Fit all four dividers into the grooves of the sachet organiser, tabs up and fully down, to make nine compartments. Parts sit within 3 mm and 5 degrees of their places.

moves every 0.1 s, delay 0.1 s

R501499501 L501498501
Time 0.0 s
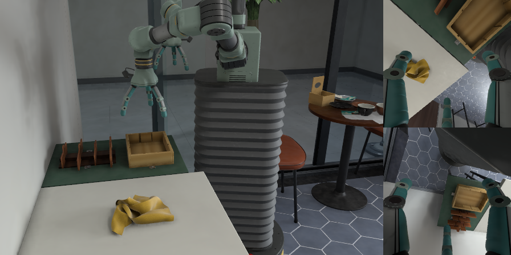C521 R483578654500600500489500401142t500418647i571541647m429541647e510477704 L463597547500600500510500599142t500582647i571459647m429459647e521516513

B500500502
B500499508
B500498516
R502499501 L502499501 B500498524
B501497532
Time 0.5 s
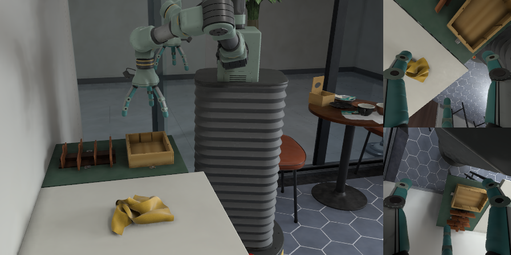C521 R482578652500600500492500400142t500418647i571541647m429541647e508477703 L466596545500600500507500600142t500582647i571459647m429459647e526516512

B501497541
B501496548
B500495555
B501494561
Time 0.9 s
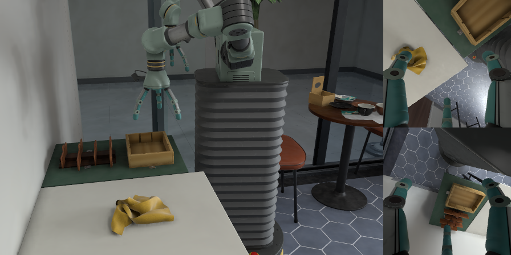C521 R482578644500600500504500400142t500418647i571541647m429541647e500477697 L478597536500600501496499600142t500582647i571459647m429459647e543516510

B501494568
B501494573
B501493578
B501493581
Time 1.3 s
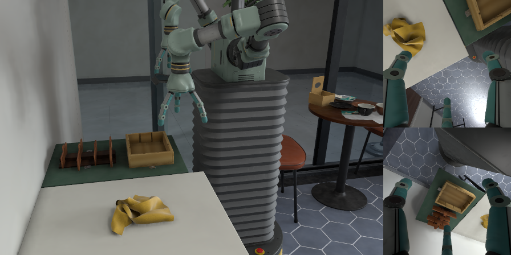C521 R483578632500600500523500403142t500418647i571541647m429541647e491477686 L501597524500600501476500597142t500582647i571459647m429459647e570516512

B501492585
B501492587
B502492589
B502492589
